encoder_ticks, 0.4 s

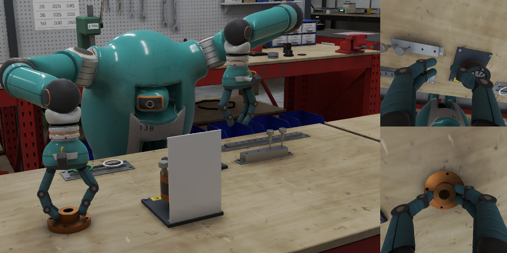R joints 101 70 -73 60 -89 82 -61, 650 -424 892, 14 -5 -99, -26 -96 1, 36, tips 0 -26 145, 12 27 146, -12 26 146. L joints 133 55 -92 98 -67 83 -15, 491 82 985, 0 0 -100, 12 -99 0, 26, tips 0 22 145, 12 -22 147, -12 -21 147. Torso joints 404. Base. Camera 1627 -632 1320, -86 43 -26, 45 89 -2
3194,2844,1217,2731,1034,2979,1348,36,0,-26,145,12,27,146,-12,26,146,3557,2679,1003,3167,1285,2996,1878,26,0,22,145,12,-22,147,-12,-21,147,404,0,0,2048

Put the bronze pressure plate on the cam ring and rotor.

3194,2844,1217,2731,1034,2979,1349,20,0,-1,135,12,6,139,-12,7,140,3588,2770,937,3205,1298,2976,2287,27,0,23,145,12,-22,147,-12,-22,147,404,0,0,2048
